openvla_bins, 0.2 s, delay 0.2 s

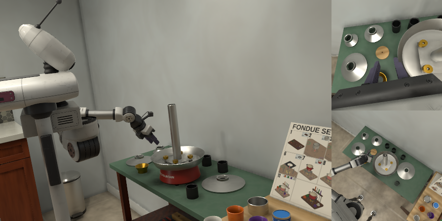R -63 165 1764, 53 66 54, 67 6 -74, 38. Base. Camera 652, -11 -98 -19

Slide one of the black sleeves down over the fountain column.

141 128 122 135 172 131 89 128 128 128
